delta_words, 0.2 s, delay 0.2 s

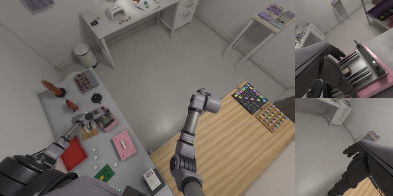R 337 737 279, 0 100 0, 38 0 93, 96, tips 15 -12 123, 26 105 124, 5 106 125, -16 106 122, -40 102 103. L -362 964 206, 0 100 0, -72 0 -69, 92, tips 15 7 125, 25 -101 126, 5 -100 125, -11 -40 66, -27 -38 60. Base. Camera 1052, 0 93 36, 100 0 0

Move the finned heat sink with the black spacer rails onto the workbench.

R right 0 L right 0 close 9t500497500i500505499m500508500r500500499l500500499
